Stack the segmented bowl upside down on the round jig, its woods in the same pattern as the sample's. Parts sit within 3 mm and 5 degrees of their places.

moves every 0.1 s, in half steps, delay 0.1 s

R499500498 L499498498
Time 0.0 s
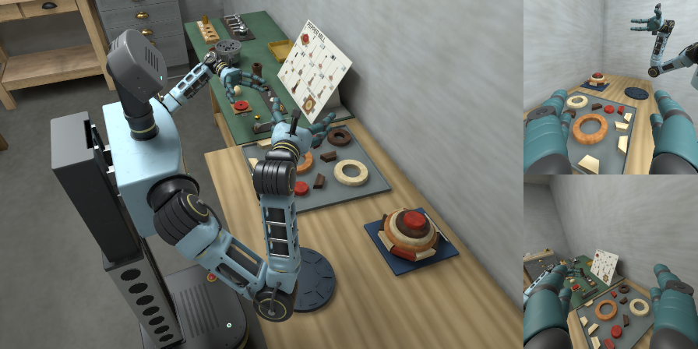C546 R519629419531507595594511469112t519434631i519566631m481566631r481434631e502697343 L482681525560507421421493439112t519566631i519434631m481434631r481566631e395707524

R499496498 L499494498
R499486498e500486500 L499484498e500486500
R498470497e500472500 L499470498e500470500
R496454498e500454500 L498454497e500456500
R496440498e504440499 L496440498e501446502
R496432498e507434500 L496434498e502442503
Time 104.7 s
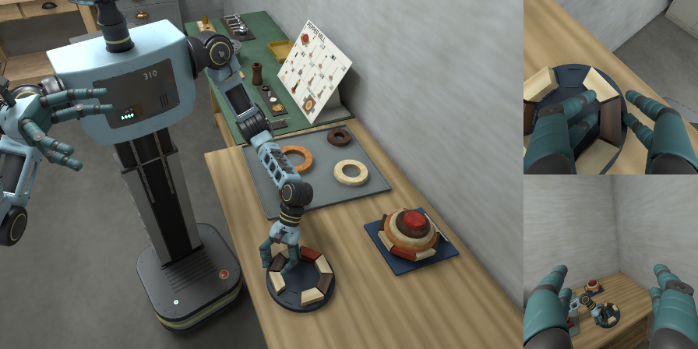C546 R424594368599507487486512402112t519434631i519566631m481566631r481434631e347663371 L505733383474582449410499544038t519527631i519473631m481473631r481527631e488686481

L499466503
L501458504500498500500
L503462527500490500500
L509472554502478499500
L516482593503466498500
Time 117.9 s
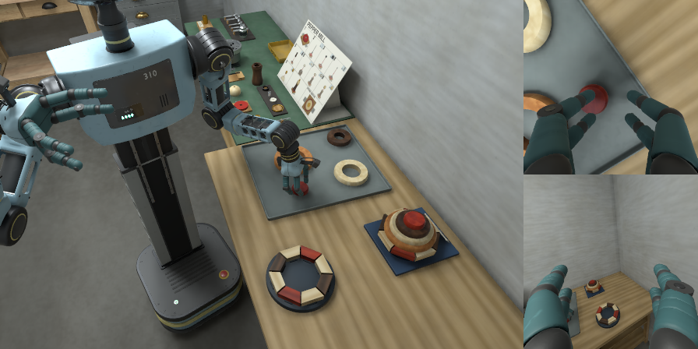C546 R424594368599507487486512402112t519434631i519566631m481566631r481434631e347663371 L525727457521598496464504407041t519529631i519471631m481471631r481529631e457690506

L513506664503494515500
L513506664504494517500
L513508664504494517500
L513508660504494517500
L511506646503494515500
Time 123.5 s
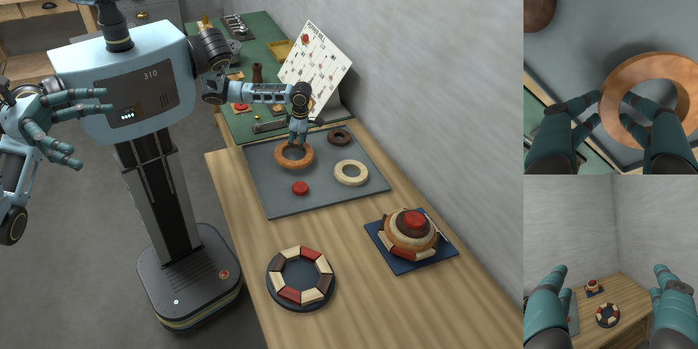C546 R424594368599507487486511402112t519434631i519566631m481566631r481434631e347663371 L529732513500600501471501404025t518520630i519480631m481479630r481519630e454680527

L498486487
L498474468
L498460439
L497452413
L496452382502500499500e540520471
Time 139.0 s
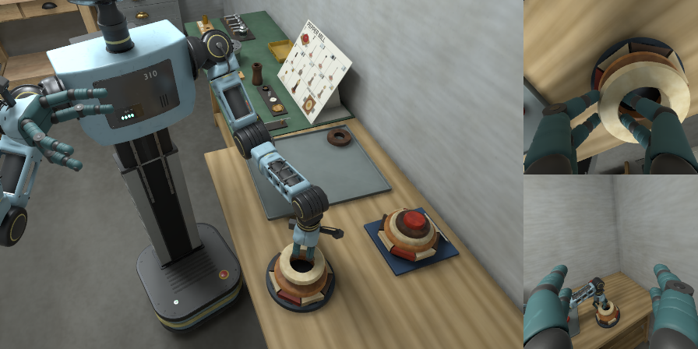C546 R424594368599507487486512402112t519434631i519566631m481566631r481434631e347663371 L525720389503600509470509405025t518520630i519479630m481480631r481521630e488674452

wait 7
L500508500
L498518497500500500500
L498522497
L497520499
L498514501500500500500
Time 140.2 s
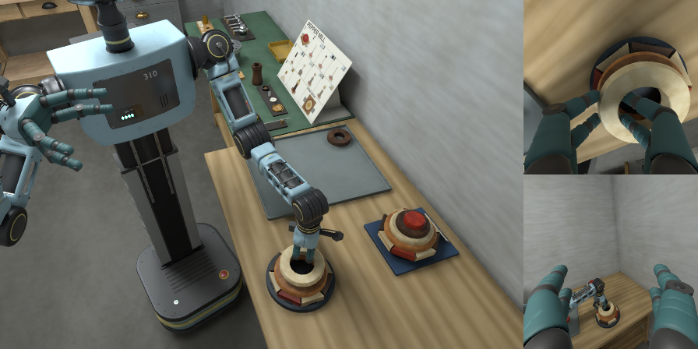C546 R424594368599507487486512402112t519434631i519566631m481566631r481434631e347663371 L525723388503600509470510405025t518520630i519479630m481480631r481521630e488674451

L498510501
L499506498
L498504497498500501500
L497510499488500503500
L501516504480500506500
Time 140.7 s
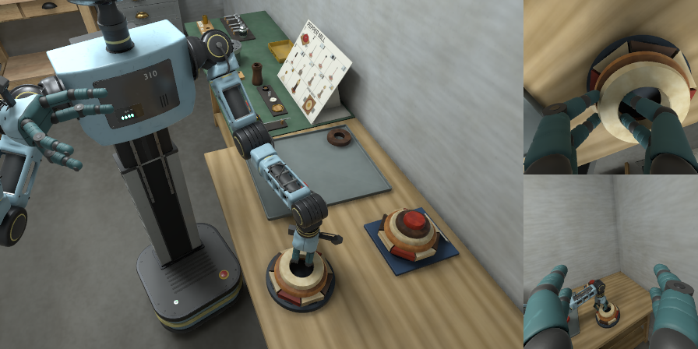C546 R424594368599507487486512402112t519434631i519566631m481566631r481434631e347663371 L525725388503600510470510405025t518520630i519479630m481480631r481521630e488673451

L501516509482500505500
L504510509t501490497i499518493m499520492r499480492
Lt500496499i500506498m500507498r500493498
Lt500501500i500499500m500499500r500501500
Lt500503500i500497500m500497500r500503500
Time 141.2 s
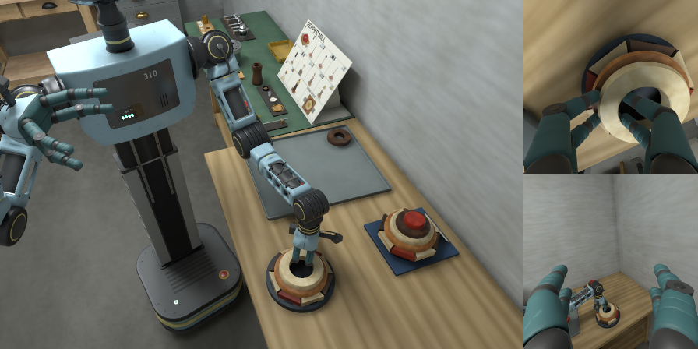C546 R424594368599507487486511402112t519434631i519566631m481566631r481434631e347663371 L525728388500600500470500405026t518521630i519479630m481479631r481522630e487677454

Lt500505500i500495500m500495500r500505500
Lt501507500i500493500m500492500r500507500
Lt501506500m500493500
Lm500496500r500503500
Lt500501501i500498501
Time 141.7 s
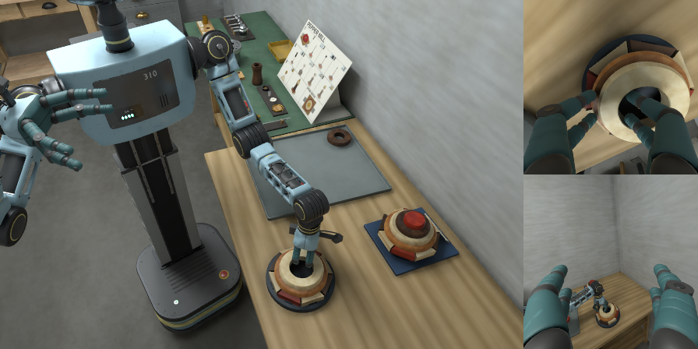C546 R424594368599507487486512402112t519434631i519566631m481566631r481434631e347663371 L525728388500600500470500405040t518529630i519472630m481471631r481529631e487677455

hold
hold
L499490503
L499480503
L499466503
L501458509t500506500i500494500m500494501r500506501
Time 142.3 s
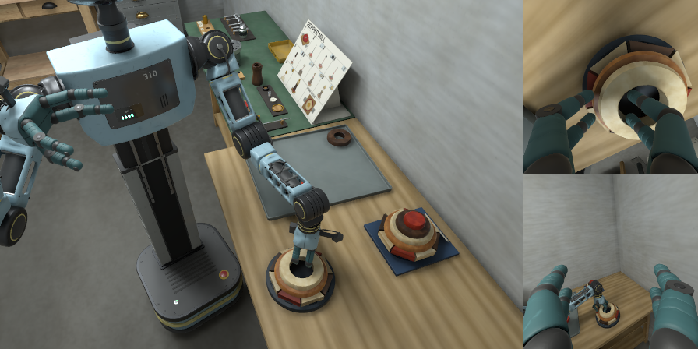C546 R424594368599507487486512402112t519434631i519566631m481566631r481434631e347663371 L525726388500600500470500405044t518530631i519470631m481470631r481530631e487677454

L509464532t500518500i500483500m500482501r500518501
L519476562t500528500i500472500m500472500r500528500
L533488600e513532570
L542492628r500514499e515536591
L549494645e514534604
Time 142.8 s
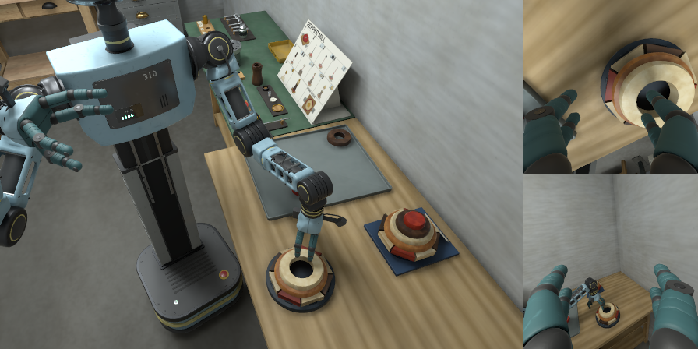C546 R424594367599507487486512402112t519434631i519566631m481566631r481434631e347663371 L528721399500600500470500405096t518557632i519445632m481445632r481555631e487680460

L551496651e511526606
L552498653
L550498654
L550500654
L550500654
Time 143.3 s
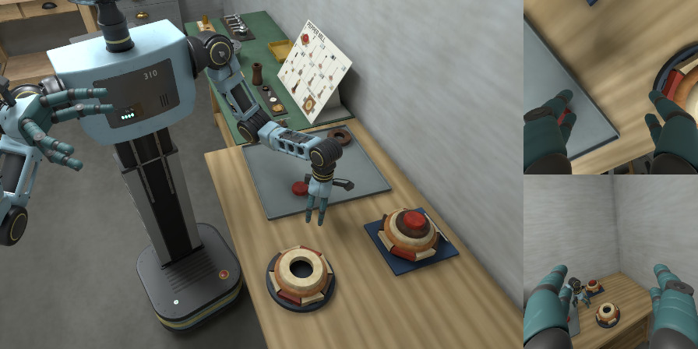C546 R424594368599507487486511402112t519434631i519566631m481566631r481434631e347663371 L540720432500600499470499405101t518559631i519441631m481442631r481558631e489686486

L552500653
L552500653
L552502653
L550504654e499484582
L549506653e499480578
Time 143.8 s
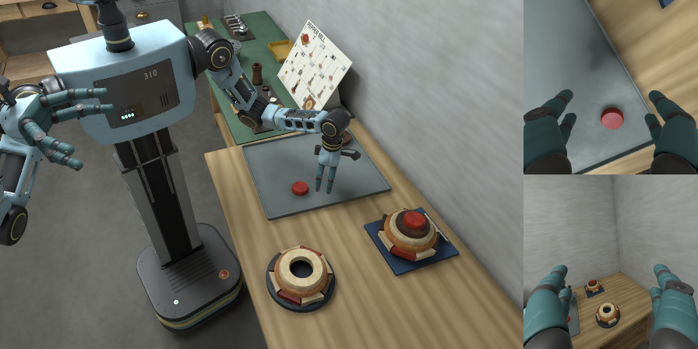C546 R424594368599507487486511402112t519434631i519566631m481566631r481434631e347663371 L549720460500600500470499405101t518559631i519441631m481442631r481559631e488685501

L549506653e500478572
L551508651
L551512651
L549516650
L548518651
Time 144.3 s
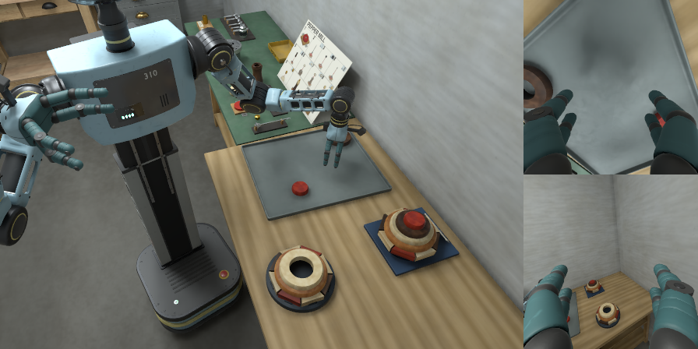C546 R424594368599507487486511402112t519434631i519566631m481566631r481434631e347663371 L560722491499600500470499405101t518559631i519441631m481442631r481559631e488681515

L548522651
L547526649
L542528635
L536528615
L526522586501500497500
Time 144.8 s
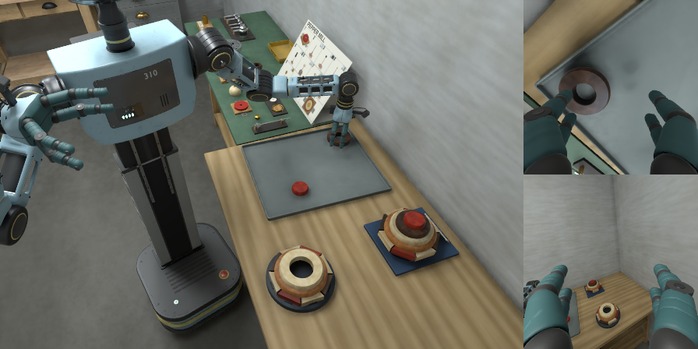C546 R424594368599507487486511402112t519434631i519566631m481566631r481434631e347663371 L570728523499600499470499405101t518559631i519441631m481442631r481559631e494673524

L518518560
L509510535
hold
hold
hold
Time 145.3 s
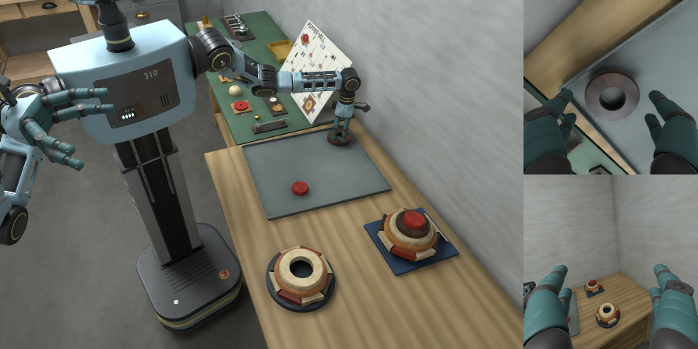C546 R424594368599507487486511402112t519434631i519566631m481566631r481434631e347663371 L573730531500600499470499405101t518559631i519441631m481442631r481559631e497671524

hold
hold
hold
L494498499
hold
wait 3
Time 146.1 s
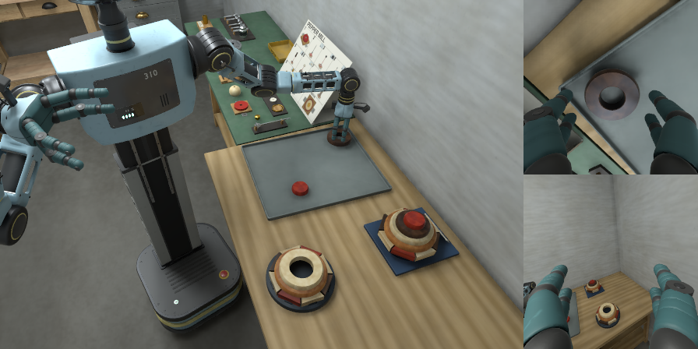C546 R424594368599507487486511402112t519434631i519566631m481566631r481434631e347663371 L573730531500600500470500405101t518559631i519441631m481442631r481559631e496671524

L496514498
L495530496
L495540496
L496540498500498500500
L497530499
L497522499t500496500i500504500m500505500r500495500
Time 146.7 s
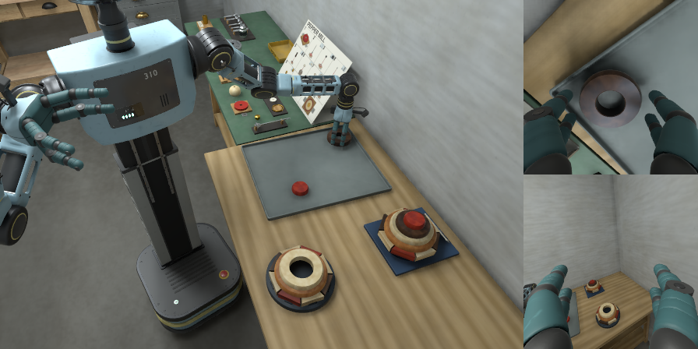C546 R424594368599507487486511402112t519434631i519566631m481566631r481434631e347663371 L572737530500600500470500404101t518559631i519441631m481442631r481559631e497672523

L498512501500500500500
L498506501t500496500i500504500m500505500r500495500
Lt500496500i500504500m500505500r500495500
Lt500496500i500504500
Lt500496500i500504500m500501500
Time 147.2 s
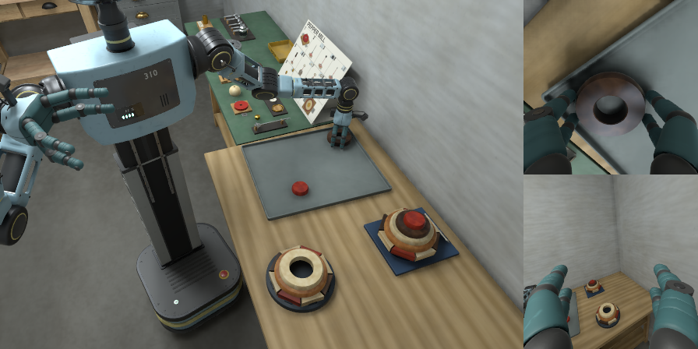C546 R424594368599507487486511402112t519434631i519566631m481566631r481434631e347663371 L572739530500600500471500404090t518553631i519447631m481447631r481552631e497672522

Lt500487501i500521501m500522501r500478501
Lt500473499i500543496m500544495r500456495
Lt500466497i500552491m500554489r500448489
L498492501t500471498i500545493m500546492r500454492
L498484501t500476499i500538496m500540495r500461495
L498470501t500481500i500532498m500534497r500467497
L497460499t499484501i500528500m500529499r500472499
L497460499t499486501i500524500m500526500r500475500
